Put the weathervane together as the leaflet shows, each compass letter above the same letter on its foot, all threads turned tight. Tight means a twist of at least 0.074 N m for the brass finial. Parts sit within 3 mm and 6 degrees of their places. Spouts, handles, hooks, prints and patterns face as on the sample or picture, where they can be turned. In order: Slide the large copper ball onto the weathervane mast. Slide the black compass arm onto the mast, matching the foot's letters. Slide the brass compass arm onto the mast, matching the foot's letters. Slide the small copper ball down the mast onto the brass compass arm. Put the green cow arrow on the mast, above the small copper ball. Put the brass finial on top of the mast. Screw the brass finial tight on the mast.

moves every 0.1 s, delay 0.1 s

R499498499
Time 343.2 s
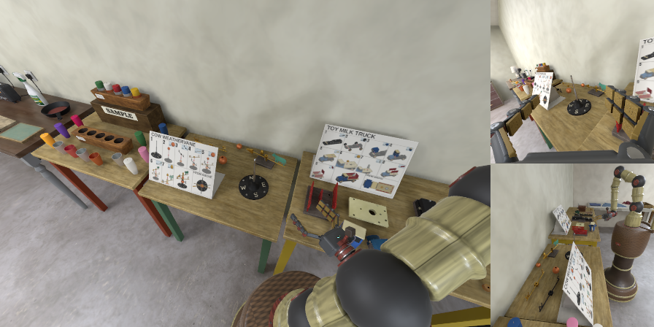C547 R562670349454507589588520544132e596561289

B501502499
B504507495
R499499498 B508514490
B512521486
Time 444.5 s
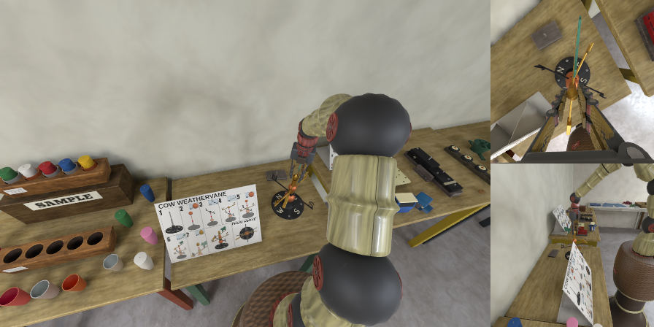C547 R564677396500600500593500464024e550546312

hold
R500498499500514500500
R500498499500530500500
R500498499500544500500
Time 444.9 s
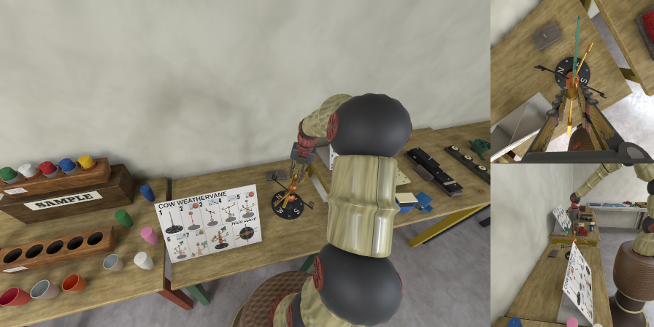C547 R564677396500600500591500458024e550546312

R500498498500552500500
R500498498500557500500
R500498498500558500500
R500498498500558500500
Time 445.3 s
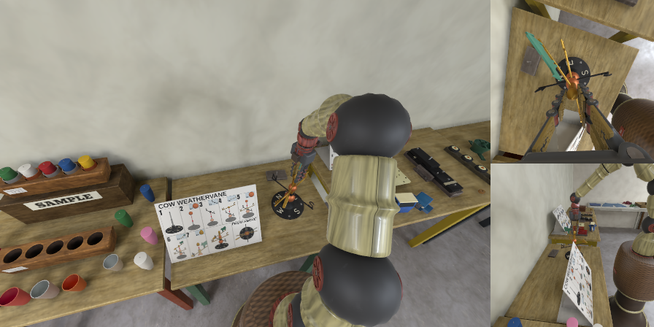C547 R564677396501600500542500409024e550546312

R500498498500558501500
R500498498500558501500
R500498498500555501500
R500498497499542500500
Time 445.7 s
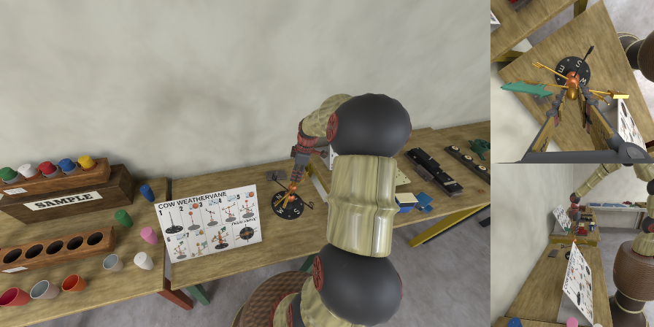C547 R564677396500600500461500408024e550546312

R500498497499528500500
R500498497499521500500
R500498497500519500500
R500498497500519500500
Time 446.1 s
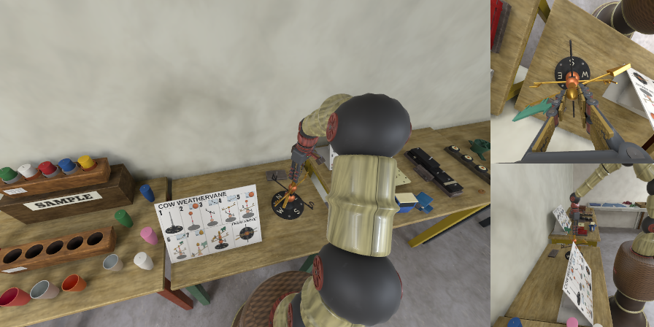C547 R564677396500600500421500439023e550546312

R500498497500521500500
R499498497499534500500
R499499497499548500500
R499499497499556501500
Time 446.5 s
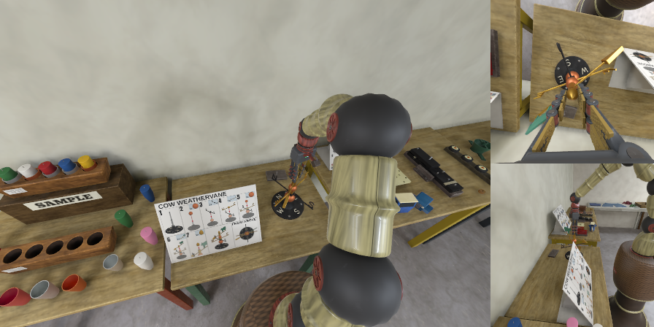C547 R564677396500600500405500467023e550546312

R499499497500558501500
R499499497500558501500
R499498498500555500500
R499498498499543500500
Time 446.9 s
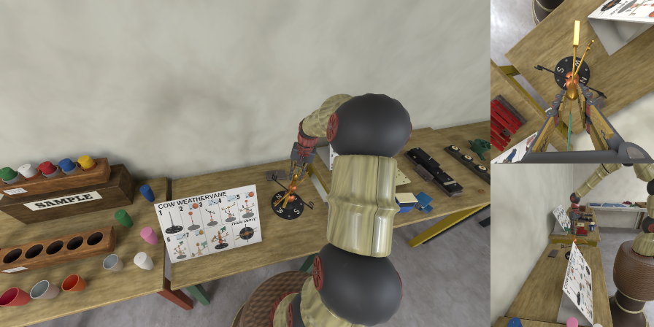C547 R564678396500600500416500555024e550546312

R499498499500485500500
hold
hold
hold
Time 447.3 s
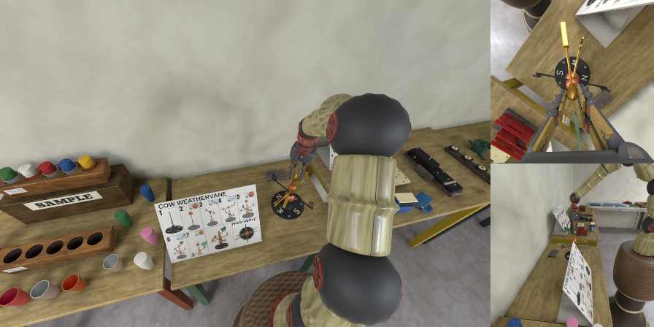C547 R564677396500600500414500551024e550546313

hold
R499499499501515500500
R499499499501530500500
R499499499500535501500
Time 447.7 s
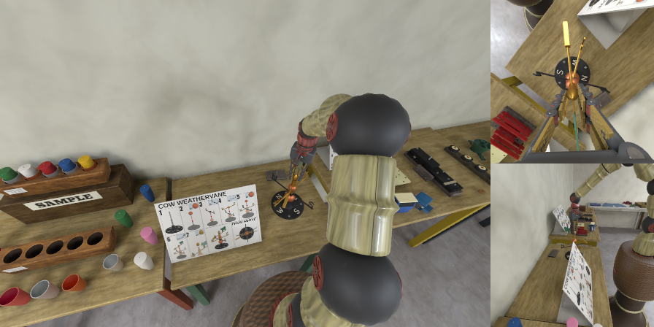C547 R564678396500600500418500557024e550546313

R499498499500531501500
R499498499501525501500
R500498499501519500500
R499498499500511500500
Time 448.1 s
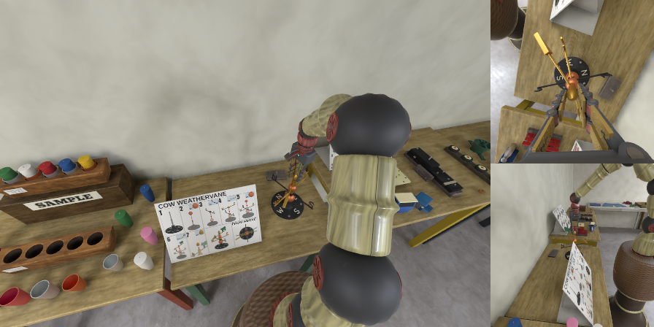C547 R564678396500600500450500587024e550546312

R499498499500505500500
hold
hold
R500498499500500500510
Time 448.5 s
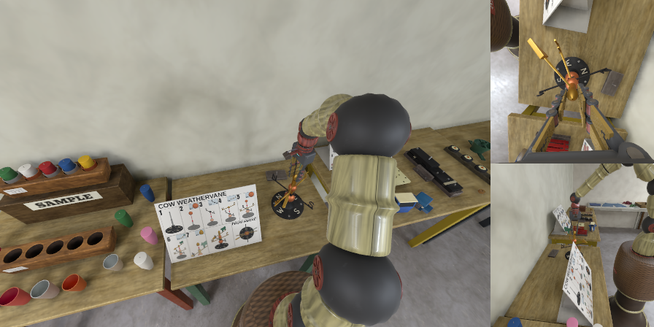C547 R564678396500600500459500591024e550546313

R500498499500500500507
hold
hold
hold
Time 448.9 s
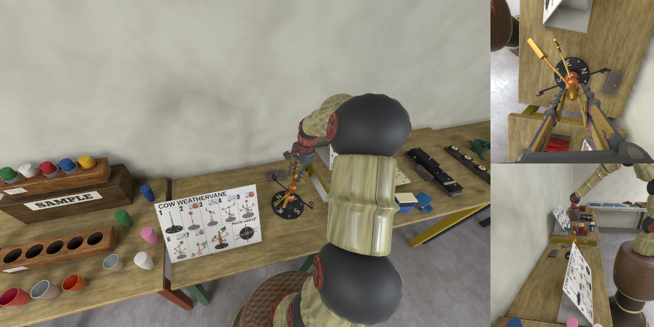C547 R564677396500600500459500591034e550546313

hold
hold
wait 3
R499490499
R499481499
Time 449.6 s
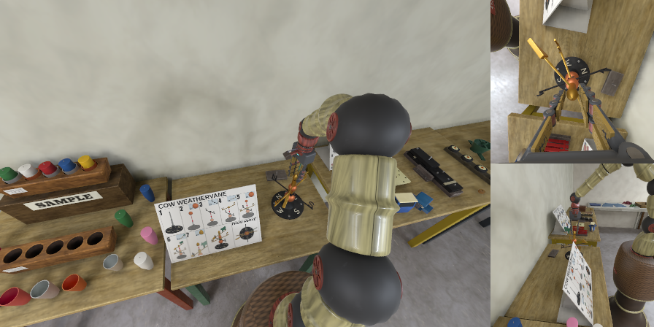C547 R564677396500600500459500591031e550546313

R499468499
R499458497501500500529
R499450491
R498449483
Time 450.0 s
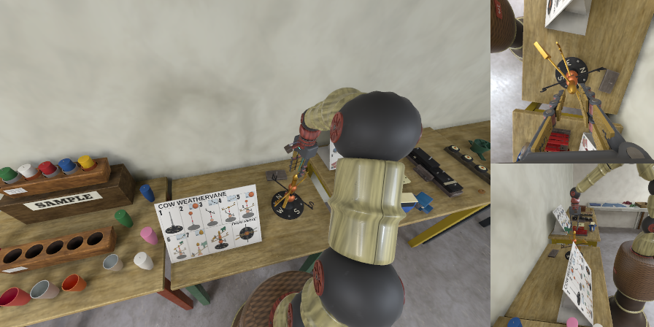C547 R564666396500600501459499591031e549542307

R496457471499500500500
R495467464
R495480464
R497488472
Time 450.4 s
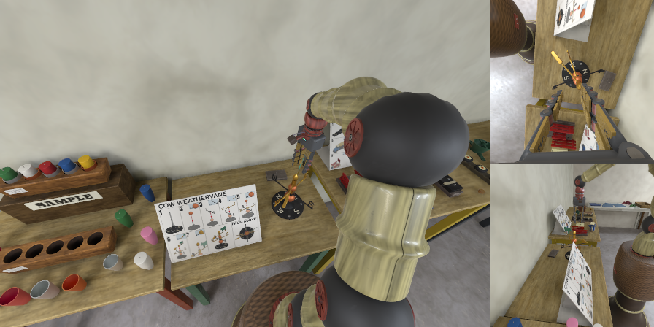C547 R562649386500600501459499591043e546535292

R498495484
hold
hold
hold
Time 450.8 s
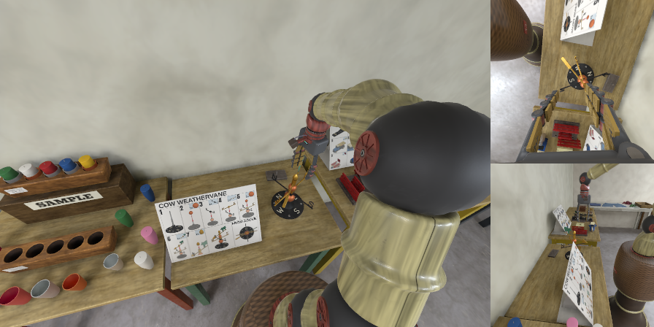C547 R561646379500600501459499591060e545533285

hold
hold
R501499497
hold
